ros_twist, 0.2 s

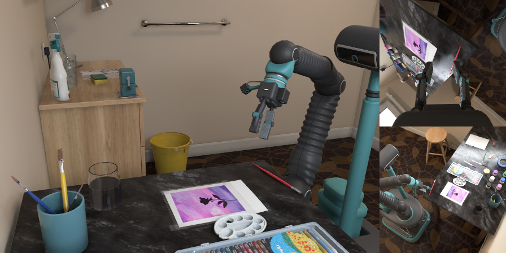R 316 165 108, 43 35 -83, -75 -37 -55, 46. Camera 773 969 465, -28 -89 -36, -96 30 1

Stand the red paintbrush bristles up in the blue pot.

twist: {linear: {x: -0.010, y: 0.099, z: 0.019}, angular: {x: 0.33, y: 0.87, z: -0.41}}
gripper: {position: 0.040}
